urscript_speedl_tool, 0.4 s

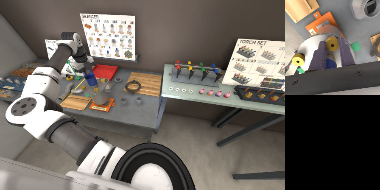R -337 398 504, 0 100 0, 48 0 88, 24. Base. Head 11 49. Camera 609, 0 75 66, 100 0 0

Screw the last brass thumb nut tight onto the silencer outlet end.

speedl(in_tool([-0.002, 0.001, 0.000, -0.01, 0.00, 0.46]), a=5)
rq_move(174)
set_base([0.000, 0.000, 0.000])
set_head([0.00, 0.00])
